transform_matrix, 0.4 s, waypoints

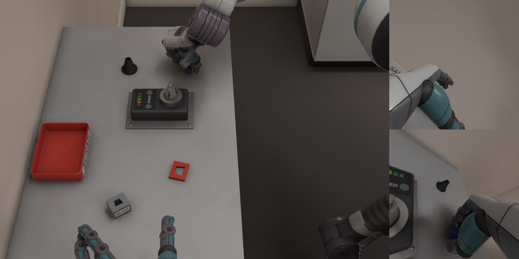R 473 -527 34, -24 -15 -96, 61 -79 -3, 30, tips 20 29 153, 30 77 154, 6 84 155. L 677 99 271, 15 -99 -6, -96 -13 -25, 119, tips 21 13 152, 30 -130 154, 6 -130 154. Camera 639 527 1050, -11 -62 -78, -98 18 0
right matrix: 0.752 0.613 -0.241 0.473 0.594 -0.790 -0.152 -0.527 -0.284 -0.029 -0.958 0.034; gripper: 0.030; thumb: 0.020 0.029 0.153; index: 0.030 0.077 0.154; middle: 0.006 0.084 0.155
left matrix: -0.237 -0.961 0.146 0.677 -0.098 -0.126 -0.987 0.099 0.967 -0.248 -0.064 0.271; gripper: 0.119; thumb: 0.021 0.013 0.152; index: 0.030 -0.130 0.154; middle: 0.006 -0.130 0.154

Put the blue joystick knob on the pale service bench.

right matrix: 0.752 0.613 -0.241 0.473 0.595 -0.789 -0.153 -0.527 -0.284 -0.028 -0.958 0.028; gripper: 0.016; thumb: 0.021 0.047 0.149; index: 0.029 0.067 0.151; middle: 0.007 0.075 0.152
